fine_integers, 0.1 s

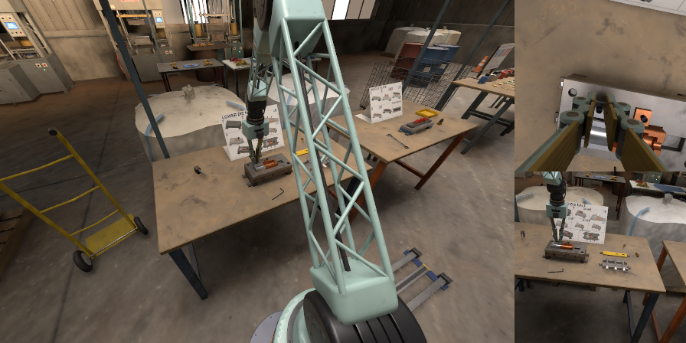R 829 -181 114, 0 0 -100, 5 -100 0, 14. Base. Camera 56 174 775, 67 -32 -67, -43 -90 0
82891,-18112,11355,-31394,-856,1,1444,0,0,0

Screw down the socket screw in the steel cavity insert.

82749,-17712,11355,-30712,-6562,4,1444,0,3,0
